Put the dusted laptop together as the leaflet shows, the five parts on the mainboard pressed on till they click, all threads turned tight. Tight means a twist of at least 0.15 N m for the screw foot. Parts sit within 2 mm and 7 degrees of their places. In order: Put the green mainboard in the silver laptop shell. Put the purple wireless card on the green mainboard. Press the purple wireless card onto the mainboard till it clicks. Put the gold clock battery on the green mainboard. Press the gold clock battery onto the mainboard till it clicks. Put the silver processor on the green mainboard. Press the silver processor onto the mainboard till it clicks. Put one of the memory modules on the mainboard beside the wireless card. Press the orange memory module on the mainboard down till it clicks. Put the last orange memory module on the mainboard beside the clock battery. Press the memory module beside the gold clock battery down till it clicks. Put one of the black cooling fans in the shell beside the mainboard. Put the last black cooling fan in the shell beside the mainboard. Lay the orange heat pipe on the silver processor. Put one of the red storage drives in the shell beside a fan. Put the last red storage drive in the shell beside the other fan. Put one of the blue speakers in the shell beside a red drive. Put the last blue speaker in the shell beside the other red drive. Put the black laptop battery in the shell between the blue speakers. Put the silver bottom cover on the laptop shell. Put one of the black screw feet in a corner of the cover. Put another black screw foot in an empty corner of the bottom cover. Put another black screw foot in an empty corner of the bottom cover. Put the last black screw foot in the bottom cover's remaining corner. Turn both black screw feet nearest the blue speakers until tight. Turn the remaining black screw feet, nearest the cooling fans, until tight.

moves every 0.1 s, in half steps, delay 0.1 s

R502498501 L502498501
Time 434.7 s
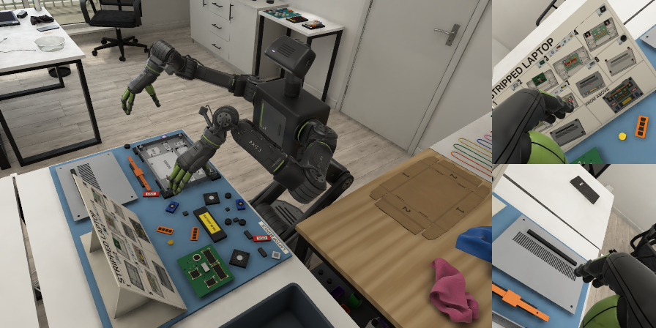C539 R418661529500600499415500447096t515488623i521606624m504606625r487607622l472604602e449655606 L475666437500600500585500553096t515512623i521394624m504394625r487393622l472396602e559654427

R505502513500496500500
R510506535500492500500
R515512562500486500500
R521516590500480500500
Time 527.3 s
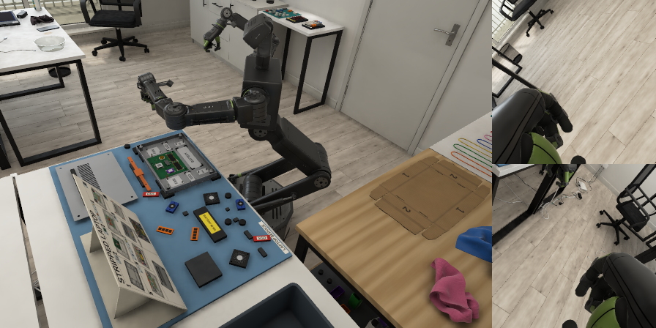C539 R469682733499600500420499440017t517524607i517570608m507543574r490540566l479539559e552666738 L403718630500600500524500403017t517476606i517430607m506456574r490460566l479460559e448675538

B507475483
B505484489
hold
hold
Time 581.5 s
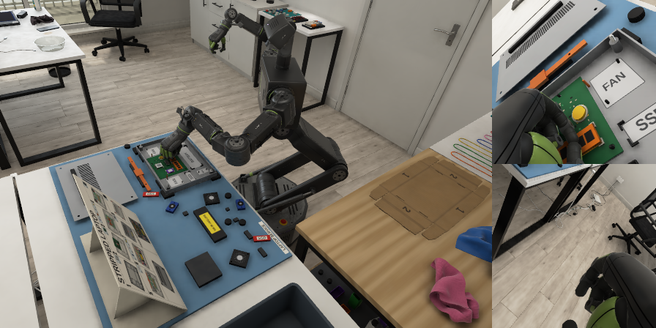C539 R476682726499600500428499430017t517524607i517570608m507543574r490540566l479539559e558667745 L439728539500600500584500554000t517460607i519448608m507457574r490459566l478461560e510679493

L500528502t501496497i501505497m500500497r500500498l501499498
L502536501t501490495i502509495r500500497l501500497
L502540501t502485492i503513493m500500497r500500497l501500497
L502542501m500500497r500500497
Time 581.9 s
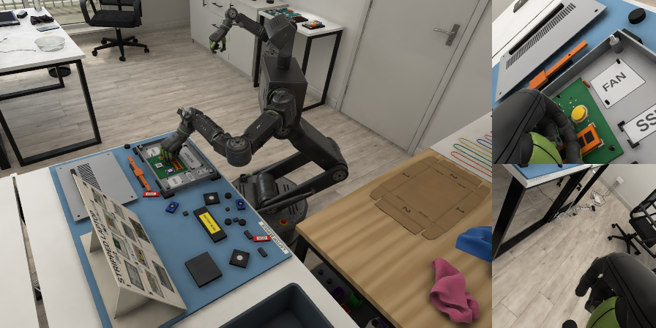C539 R477681727499600500428499430017t517524607i517570608m507543574r490540566l479539559e558667745 L438729539498600500585502553000t518460604i520449605m507457571r490459563l479461557e510680493

Lm500500497r500500497l501499498
Lm500500497r500500497l500500498
Lm500500497l500500498
Lm500500497r500499497l500500498
Lm500500497l500499498
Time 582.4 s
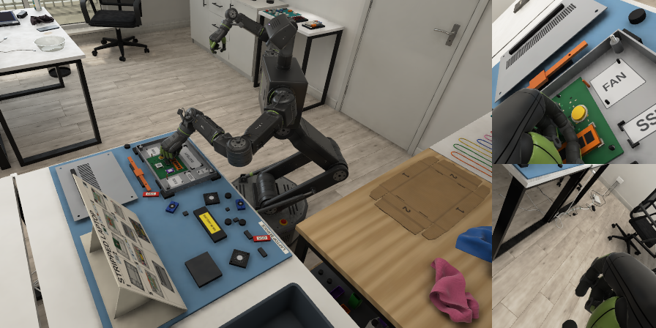C539 R477682727499600500428499430017t517524607i517570608m507543574r490540566l479539559e558667745 L438729539497600500585502553000t518460604i520450605m507456567r490460559l479460554e510680492

L503536503m500500497r500499498l500499498
L503520503m500499498r500499498e495496503
L503500503l500499499
L503472503m500499499r500499499l500499499
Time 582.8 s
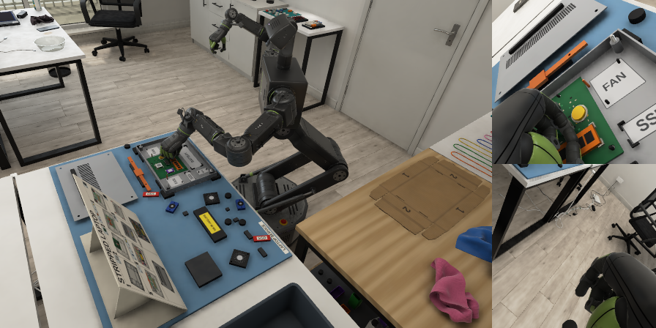C539 R477682726499600500428499430017t517524607i517570608m507543574r490540566l479539559e558667745 L438729539498600500585502553000t518460605i520450606m507456563r490459557l478459552e510680492

L503446503i503513492r499499499
L502440500t502485491i503513491
L501460498
L500484498r500499500
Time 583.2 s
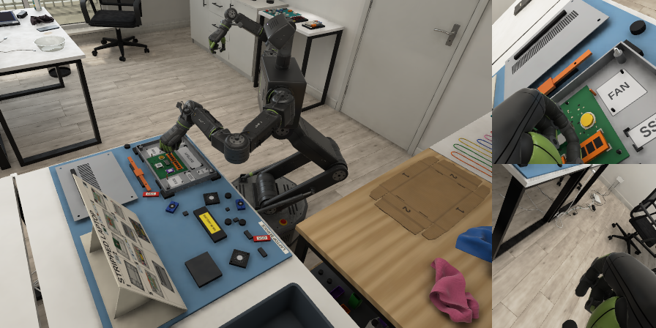C539 R476682727499600500428499430017t517524607i517570608m507543574r490540566l479539559e558667745 L439720540500600500585500553000t518460606i519450607m507455563r490457556l478458551e509676493

hold
hold
L501496498t502488493i502511493m500499498r500499498l500499499
L501494498t501493496i501506496m500499497l500499498
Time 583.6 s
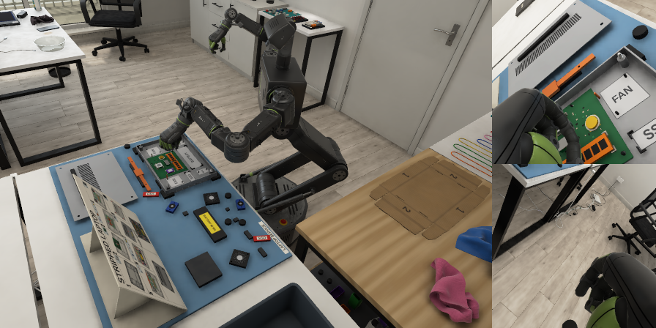C539 R476682726499600500428499430017t517524607i517570608m507543574r490540566l479539559e558667745 L439719540500600500585500553000t517460606i519450607m507455563r490457556l478458551e509675493

Lt500499498i500501499r500499498
L500498498t500500499i500500499m500501502r500500501l501501501
Lm500501505r500501503l501501503
Lm500501506r500502504l501502504
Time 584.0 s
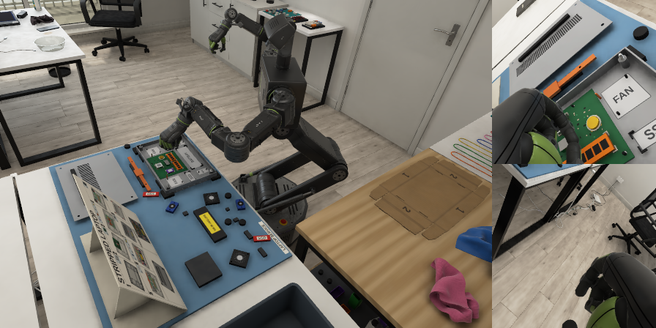C539 R476682726499600500428499430017t517524607i517570608m507543574r490540566l479539559e558667745 L439718540500600500585500553000t517461606i519449607m507455561r490456555l478458550e509675493

Lr500502504l501501503
Lm500501503l501501502
hold
L500500500r500500501l500500501
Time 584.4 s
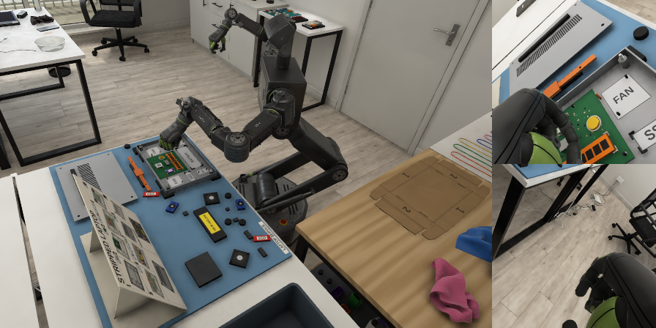C539 R476682726499600500428499430017t517524607i517570608m507543574r490540566l479539559e558667745 L439718540500600500585500553000t517461606i519449607m507456567r490458559l479460554e509675493

Ll500500501
Lm500500501
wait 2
Lt500499501i500500501
Lt501508509i498488512m499502510
Lt499525517i498469519m498493534r500500502l501500501
